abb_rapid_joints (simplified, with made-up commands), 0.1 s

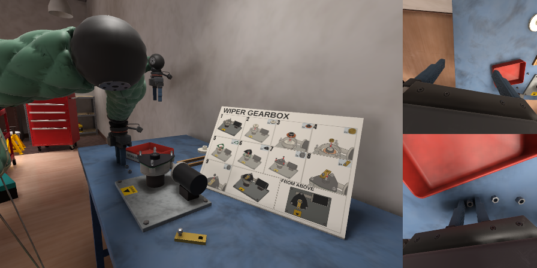R joints 105 34 -112 127 -88 72 -111, 570 -41 874, 0 0 -100, 36 -93 0, 24. L joints 106 48 -91 95 102 -100 49, 809 276 1123, 0 0 -100, 0 -100 0, 110. Torso joints 583. Camera 518 -903 1183, 44 87 -22, 90 -44 3
T_ROB_R: MoveAbsJ [105.1,34.1,-111.8,127.1,-88.4,72.0,-110.8], v10, fine, tool0;
T_ROB_R: g_MoveTo 24.2;
T_ROB_L: MoveAbsJ [106.3,47.8,-90.5,95.3,101.7,-100.2,48.6], v10, fine, tool0;
T_ROB_L: g_MoveTo 110.0;
Set_torso [582.7];

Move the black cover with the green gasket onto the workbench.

T_ROB_R: MoveAbsJ [105.4,34.1,-111.8,127.2,-88.1,72.0,-110.9], v20, fine, tool0;
T_ROB_L: MoveAbsJ [106.2,47.8,-90.6,95.5,101.6,-100.0,48.6], v10, fine, tool0;
Set_torso [584.9];
